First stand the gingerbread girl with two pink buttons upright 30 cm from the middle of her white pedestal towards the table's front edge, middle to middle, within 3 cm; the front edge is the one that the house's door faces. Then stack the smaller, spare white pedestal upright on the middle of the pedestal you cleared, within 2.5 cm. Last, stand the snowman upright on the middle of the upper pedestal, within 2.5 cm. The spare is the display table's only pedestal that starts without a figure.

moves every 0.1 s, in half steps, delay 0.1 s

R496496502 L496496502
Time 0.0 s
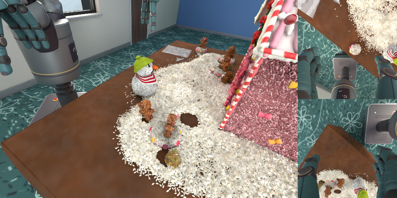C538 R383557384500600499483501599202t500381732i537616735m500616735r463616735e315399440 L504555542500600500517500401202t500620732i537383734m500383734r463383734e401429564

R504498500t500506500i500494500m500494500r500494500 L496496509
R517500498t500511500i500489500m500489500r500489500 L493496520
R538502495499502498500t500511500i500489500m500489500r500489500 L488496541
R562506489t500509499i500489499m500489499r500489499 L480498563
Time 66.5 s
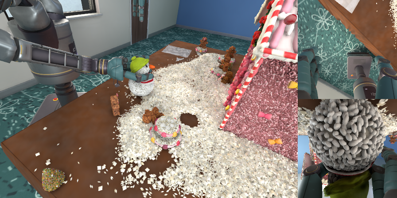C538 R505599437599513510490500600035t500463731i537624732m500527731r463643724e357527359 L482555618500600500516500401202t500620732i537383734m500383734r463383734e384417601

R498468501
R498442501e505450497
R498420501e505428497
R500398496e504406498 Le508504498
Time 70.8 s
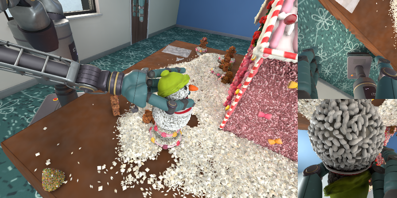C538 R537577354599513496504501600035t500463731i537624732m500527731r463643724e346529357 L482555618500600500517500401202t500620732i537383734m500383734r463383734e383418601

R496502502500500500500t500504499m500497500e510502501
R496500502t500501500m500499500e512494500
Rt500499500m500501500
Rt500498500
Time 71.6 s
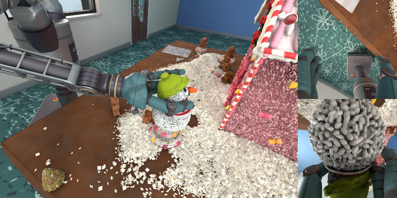C538 R537578354599512496504502600042t500460731i537625732m500530731r463643724e346529358 L482555618500600500516500401202t500620732i537383734m500383734r463383734e383417601

Rt500480500i500522488m500529502r500511492
Rt500481500i500522487m500535501r500512491
Rt500482500i500520486m500536500r500509493
Rt500483500i500517487m500532498r500507494
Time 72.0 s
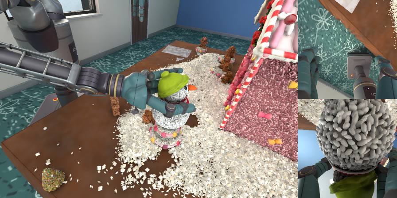C538 R537578354599512496504502600091t500442732i537649719m500561734r463655715e346529358 L482555618500600500516500401202t500620732i537383734m500383734r463383734e383417601

Rt500482500m500520499r500507494
Rt500482500i500506495m500507501r500506495
Rm500497502
Rt500493500i500501499
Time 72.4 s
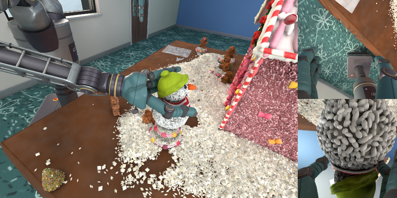C538 R537578354599513496504501600136t500420732i537664707m500584734r463663708e346528357 L482555618500600500517500401202t500620732i537383734m500383734r463383734e383417601

hold
Rr500502498
Ri500503497m500499500
hold
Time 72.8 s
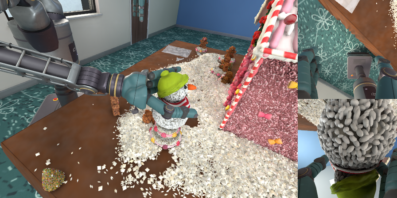C538 R537578354599513496504501600135t500418732i537660710m500581734r463662709e346528357 L482555618500600500516500401202t500620732i537383734m500383734r463383734e383418601

Ri500505495r500503497
hold
hold
R498494501i500505495r500504496
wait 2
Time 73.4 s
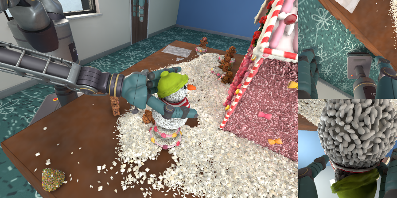C538 R537578354599513496504501600134t500418732i537660710m500581734r463661709e346528357 L482555618500600500516500401202t500620732i537383734m500383734r463383734e383417601

Ri500504496
hold
Ri500504496
Ri500506494
Ri500506494
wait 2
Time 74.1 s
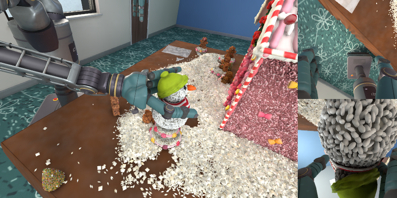C538 R537578354599513496504501600134t500418732i537659711m500581734r463661709e346528357 L482555618500600500516500401202t500620732i537383734m500383734r463383734e383417601

hold
hold
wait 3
R486492503t500494500m500505500
R472490504t500488500m500511500
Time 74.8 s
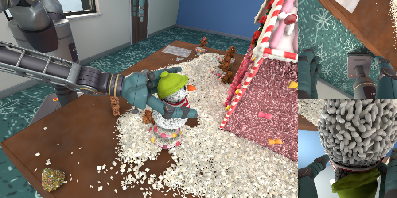C538 R536578354599513496504501600136t500417732i537659711m500581734r463661710e346527357 L482555618500600500516500401202t500620732i537383734m500383734r463383734e383417601

R449488503t500484500m500516500
R432486505t500485500m500513500
R411480503e418494497
R399474507t500494500e404496500
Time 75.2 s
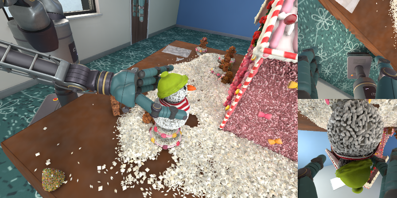C538 R525576354599513495505501600166t500402732i537659711m500596735r463661710e338523356 L482555618499600500517500401202t500620732i537383734m500383734r463383734e383418601

R395470508t500498500e397494504
R397468508e396502509 L498498501
R405466506e400508514
R419466506e408514516
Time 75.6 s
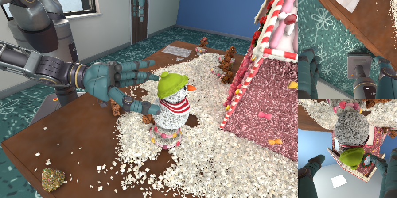C538 R501571355599514495505502600170t500399732i537659711m500597735r463661710e313514357 L482555618499600500517500401202t500620732i537383734m500383734r463383734e384418601

R442474507
R464482506t500501500
R484488504
hold
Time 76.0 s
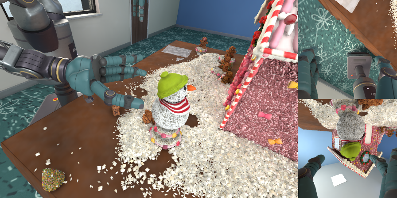C538 R492567355599514495504502600170t500399732i537659711m500597735r463661710e304514359 L482555618500600500517500401202t500620732i537383734m500383734r463383734e384418601

hold
hold
Ri500504497
R496494502t500497500i500498501m500503500r500498501
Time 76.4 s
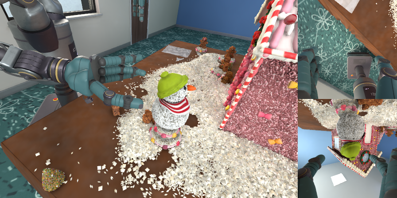C538 R492567355599513496504502600169t500400732i537660711m500597735r463661710e302516360 L482555618500600500516500401202t500620732i537383734m500383734r463383734e384418601

Rt500490501i500483512m500509501r500486510
Rt500489502i500469520m500515501r500475517
Rt500489501i500462520m500509501r500470517
Ri500471513m500510499r500480509
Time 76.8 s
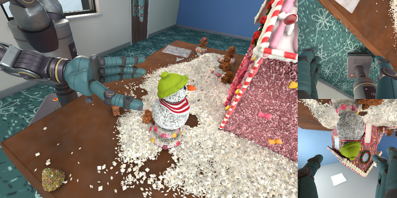C538 R492567355599513496504502600192t500390733i537639725m500610735r463637727e302517360 L482555618500600500517500401202t500620732i537383734m500383734r463383734e384418601

Rt500495499i500484506
Rt500494499i500495502r500494501
Rr500495501
Rt500502499i500496501m500497500r500492501
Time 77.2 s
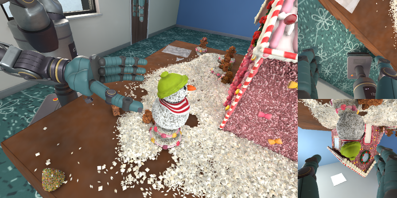C538 R492567355599513496504502600202t500382732i537617734m500616735r463620734e302517360 L482555618500600500517500401202t500620732i537383734m500383734r463383734e384418601

R490494503t500511500i500490501m500491500r500489501
R480494502t500511500i500487500m500488500r500488500
R461494499t500510500i500489500m500489500r500488500
R445496496501500502500t500507500i500490500m500489500r500489500
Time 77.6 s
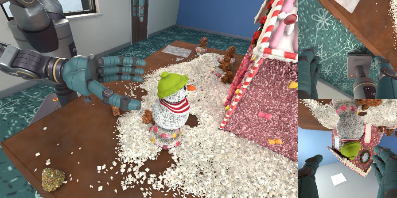C538 R488567355599513496504502600183t500393732i537604735m500604735r463605735e298516361 L482555618500600500516500401202t500620732i537383734m500383734r463383734e384418601

R432500492504506503500t500506500i500489500m500489500r500489500e448484517
R427504488507512505500t500505500i500489500m500489500r500489500e462438514 Le506502499
R433506486509518509500t500506500i500489500m500489500r500489500e487406509
R441510484508522511500t500507499i500489500m500489500r500489500
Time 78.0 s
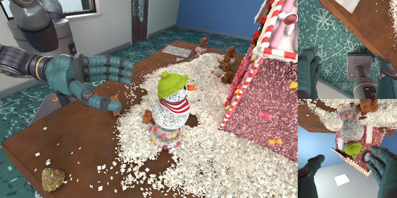C538 R474568353598517488512497599163t500400733i537591735m500591735r463591735e290504364 L482555618500600500517500401202t500620732i537383734m500383734r463383734e384418601

R449512482509524513500t500508499i500489500m500489500r500489500
R450514480510524515500t500508499i500489500m500489500r500489500 L496498502
R450514480510524515500t500509500i500489500m500489500r500489500
R449514478510526515500t500510500i500489500m500488500r500488500 L496496502
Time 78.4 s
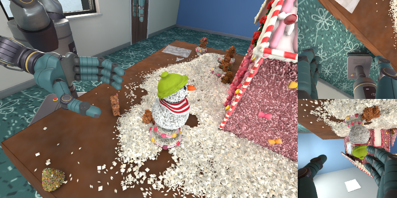C538 R465572349593526475528492596143t500408732i537580735m500579735r463580735e293486366 L482555618500600500516500401202t500620732i537383734m500383734r463383734e384418601

R451516477510526515500t500510500i500489500m500488500r500488500
R455516477510526515500t500511500i500489500m500488500r500488500
R454518475512526514500t500511500i500488500m500488500r500488500e568410520
R454516475512526514500t500511500i500488500m500488500r500488500e582404526
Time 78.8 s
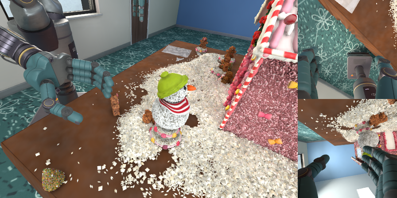C538 R455577343585537462545487588118t500419732i537567735m500565735r463566735e301469369 L482555618500600500517500401202t500620732i537383734m500383734r463383734e384417601

R455514477510526515500t500511500i500488500m500488500r500488500e584408529
R454514475511526517500t500510500i500489500m500495500r500495500e586414533
R454516475511526517500t500511500i500495500m500495500r500495500e587420534
R456514474510526515500t500512500i500496500m500496500r500496500e586428537
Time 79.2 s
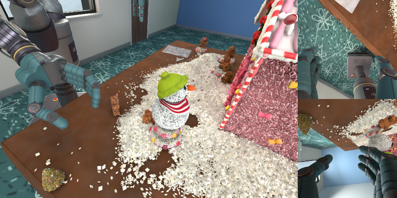C538 R444582337572549450563485576093t500432732i537552735m500554735r463554735e318448376 L482555618500600500516500401202t500620732i537383734m500383734r463383734e384417601

R456514474511526517500t500512500e585436538
R456514474511526517500t500512500m500498500e580444538
R458514473511528517500t500502499i500498499m500498499r500497499
R458516473513528516500t500501500i500499500m500499500r500499500
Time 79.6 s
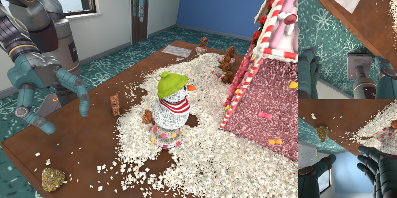C538 R434588331557560443577486562078t500444732i537550735m500550735r463551735e332437382 L482555618500600500517500401202t500620732i537383734m500383734r463383734e384418601

R462518473512526514500t500501500
R464520472512526514500t500505500i500499500m500499500r500499500
R467524473513526516500t500504500i500501500m500501500r500501500
R472526470513526516500t500502500i500499500m500499500r500499500
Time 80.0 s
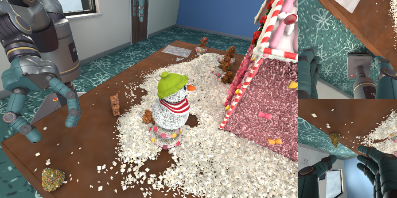C538 R426594325540570440588489546075t500446732i537550735m500549735r463550735e340434385 L482555618500600500517500401202t500620732i537383734m500383734r463383734e383417601

R476530470510526515500t500501500i500501500m500501500r500501500e545512496
R482534467512526514500e544520489
R488536466510520510500
R495536466507514508500
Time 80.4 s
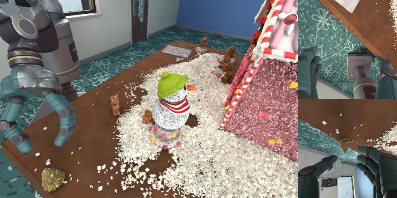C538 R422601318524577441595493530075t500447732i537550735m500550735r463550735e346436384 L482555618500600500516500401202t500620732i537383734m500383734r463383734e384418601

R498530476503508505500
R502518487501504502500
R501506497
R500498500
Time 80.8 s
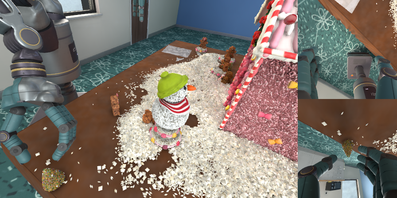C538 R421608313519579441597496525075t500447732i537550735m500550735r463550735e351441381 L482555618500600500516500401202t500620732i537383734m500383734r463383734e383418601

hold
hold
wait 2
R501504497t500505500i500495500m500495500r500495500
R505512493t500511500i500490500m500490500r500489500
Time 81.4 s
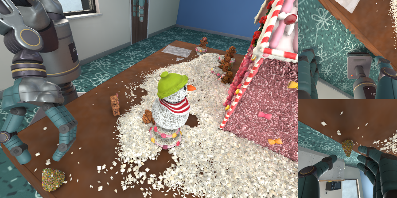C538 R421608313519579441597496525075t500447732i537550735m500550735r463550735e351442381 L482555618500600500516500401202t500620732i537383734m500383734r463383734e384418601

R511526483t500503500i500499500m500499500r500499500e506538474
R512536475t500501500i500499500m500499500r500499500e508548468
R510538472t500504500i500496500m500496500r500496500e509550470
R509532475t500503500i500497500m500497500r500497500e507544476
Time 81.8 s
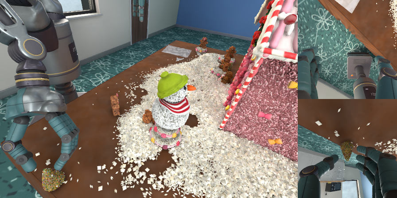C538 R424616308518579441597496525064t500452732i537545735m500545735r463545735e353451375 L482555618500600500516500401202t500620732i537383734m500383734r463383734e384418601

R504522482t500506499i500497500m500497500r500496500e506534481
R502514487t500503500i500497500m500498500r500498500e504524486
Ri500498500e502516492
Ri500498500m500498500
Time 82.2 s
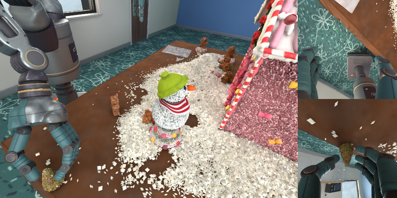C538 R425620304518579441597496525055t500457732i537541735m500541734r463541735e354455372 L482555618500600500516500401202t500620732i537383734m500383734r463383734e384418601

Rt500502500r500499500
Rt500501500
Rt500503500i500497500m500498500r500497500
R496498502t500502500i500499500m500499500r500499500
R496498500t500504499i500498500m500498500r500498500
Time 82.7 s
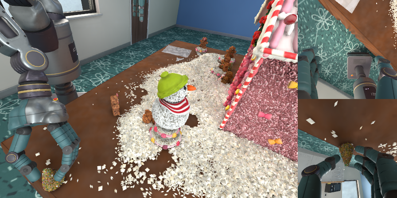C538 R425620305519579441597496525051t500460732i537539735m500539734r463539734e353456372 L482555618500600500517500401202t500620732i537383734m500383734r463383734e384418601

R496496500t500504500i500496500m500496500r500496500
Rt500509500i500490500m500490500r500490500
Rt500501500i500499500m500499500r500499500
Rt500504500i500498500m500498500r500499500
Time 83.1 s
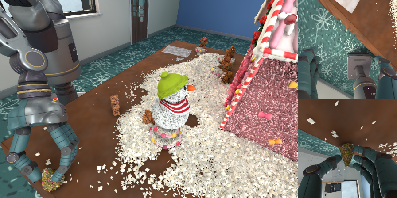C538 R425620305519579441597496525040t500465732i537533735m500533734r463533734e353456372 L482555618500600500516500401202t500620732i537383734m500383734r463383734e384418601

Rt500503500i500497500m500497500r500497500
Rt500504500
Rt500504500i500495500m500495500r500495500
Rt500500501i500499500m500499500r500499500
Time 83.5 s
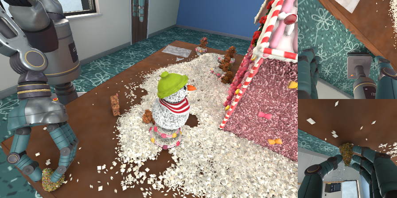C538 R425620305519579441597496525033t500468732i537530735m500530734r463530734e353456372 L482555618500600500517500401202t500620732i537383734m500383734r463383734e384418601

Rt500503500i500499500m500499500r500499500
Rt500501500i500498500m500498500r500498500
Rt500502499i500499500m500499500r500499500
Rt500504498i500497499m500497499r500498499
Rt500503499i500499500m500498500
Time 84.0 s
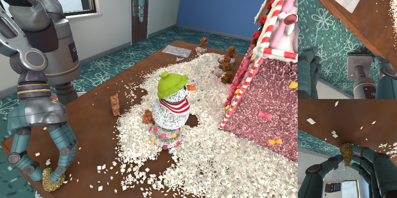C538 R425620305519579441597496525031t500470732i537528734m500529735r463528734e353456372 L482555618500600500516500401202t500620732i537383734m500383734r463383734e384418601

Rt500502500r500499500
Rt500501500
Rm500498499
Rt500502500i500499500
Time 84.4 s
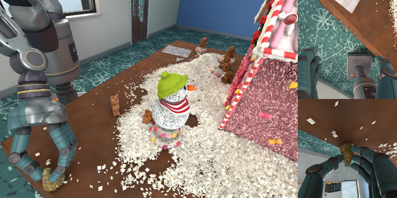C538 R425620305519579441597496525030t500470731i537527734m500529735r463527734e353455372 L482555618500600500517500401202t500620732i537383734m500383734r463383734e384418601

hold
hold
Rm500498500
Rr500499500
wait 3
Rt500501500
hold
R499490503t500503499i500499500m500497499r500499500
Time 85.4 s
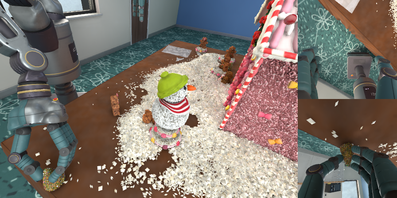C538 R425620305519579441597496525029t500471732i537526734m500529735r463526734e353456372 L482555618500600500517500401202t500620732i537383734m500383734r463383734e384418601

R501484506m500496499
R505476509t500504499i500498500
R508468510r500499500
R525462512500494500500e509480513
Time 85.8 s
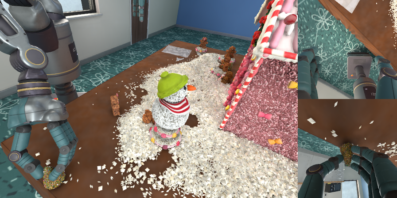C538 R426617306519579441597495525028t500472732i537525734m500528735r463526734e354452374 L482555618500600500517500401202t500620732i537383734m500383734r463383734e384418601

R544462514500488500500m500496499r500499500e514482513
R554472511500480500500m500495499e511492508
R554486507500470500500t500503499e502502499
R549496503500464500500e493510492
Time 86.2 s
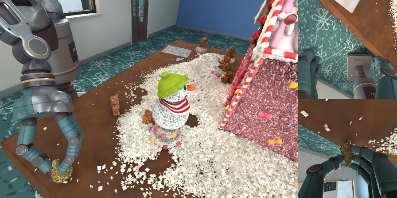C538 R435611308525579444593496536028t500472732i537524734m500528735r463525734e355449376 L482555618500600500516500401202t500620732i537383734m500383734r463383734e384418601

R547496502500462500500m500496499e487514489
R547496502501462497500t500502500e486516487
R547494502501462497500m500497499e485518485
R547494502499462498500t500501500
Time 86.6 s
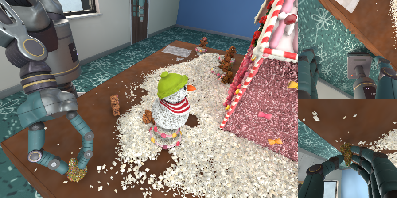C538 R446612308537579451582496557027t500472732i537524734m500528735r463525734e354451375 L482555618500600500517500401202t500620732i537383734m500383734r463383734e384418601

R547496502499464498500i500501500r500501500
R549496503501464497500
R549496503501462497500m500498499
R549494503501462497500
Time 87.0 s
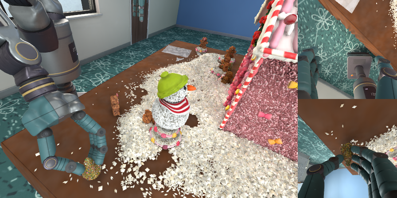C538 R458612309550579465562496579028t500472732i537525734m500528735r463525734e353455372 L482555618500600500516500401202t500620732i537383734m500383734r463383734e384418601

R547496502499462498500t500500499
R549496503499464498500
R549496503499464498500t500501499e492556473
R551496502501464497500t500504499i500499500m500497499r500499500e487566468
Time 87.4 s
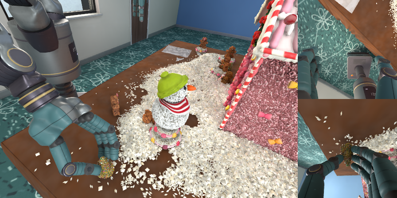C538 R467612309557580478541496591028t500471732i537525734m500528735r463525734e354460370 L482555618500600500516500401202t500620732i537383734m500383734r463383734e384418601

R547496499499462498500t500506498i500498499m500496499r500498499e494570469
R550494500500462496500e507568476
R551496502500464496500t500505499m500495499e513574477
R553496501500466496500t500504499r500499500e515582478
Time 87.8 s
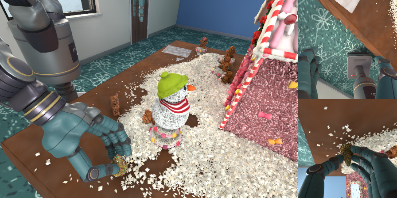C538 R479611310560580495514495599027t500473731i537524734m500528735r463524733e355472365 L482554618500600500517500401202t500620732i537383734m500383734r463383734e384418601

R553494501498466496500e529584482
R559496504499468498500t500503499e546582493
R569498505499472498500t500502500m500496499e565582503
R581500510498482496500r500501501e578572510
